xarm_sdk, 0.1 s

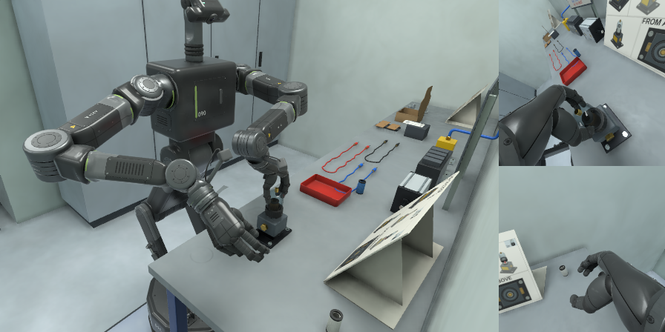R 537 -308 1051, 42 59 -69, 81 -59 -1, 48, tips 15 15 124, 24 78 125, 6 78 125, -10 40 66, -22 39 60. L 416 -67 1007, 1 0 -100, -13 -99 0, 41, tips 18 -19 124, 23 -77 126, 6 -73 125, -10 -43 56, -22 -42 51. Base. Camera 844 -752 1516, -55 70 -46, 77 64 6
right.set_servo_cartesian([537.1, -307.5, 1050.6, -179.5, -46.4, 53.7])
right.set_gripper_position(423)
right.move_thumb(15.1, 15.5, 124.2)
right.move_index(23.6, 78.2, 125.4)
right.move_middle(6.0, 78.2, 125.2)
right.move_ring(-9.9, 40.4, 65.8)
right.move_little(-21.6, 39.4, 59.6)
left.set_servo_cartesian([415.7, -66.6, 1006.7, 180.0, -0.4, -7.5])
left.set_gripper_position(364)
left.move_thumb(18.2, -18.7, 124.3)
left.move_index(23.2, -76.6, 125.8)
left.move_middle(5.5, -73.1, 125.0)
left.move_ring(-10.2, -42.8, 56.1)
left.move_little(-22.0, -42.0, 50.5)
base.move(0.0, 0.0, 0.0)

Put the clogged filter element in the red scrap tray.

right.set_servo_cartesian([537.0, -306.6, 1049.6, -179.4, -46.3, 53.6])
right.move_thumb(15.3, 15.8, 124.3)
right.move_index(23.6, 77.5, 125.5)
right.move_middle(5.9, 78.0, 125.3)
right.move_ring(-10.0, 40.7, 65.9)
right.move_little(-21.4, 39.4, 59.6)
left.set_servo_cartesian([415.0, -65.4, 1006.5, 180.0, -0.5, -7.1])
left.set_gripper_position(230)
left.move_thumb(19.5, -52.8, 113.3)
left.move_index(21.8, -56.3, 121.3)
left.move_middle(5.8, -60.0, 120.8)
left.move_ring(-10.6, -42.2, 55.7)
left.move_little(-21.6, -42.0, 50.4)
base.move(0.1, 0.1, 0.0)
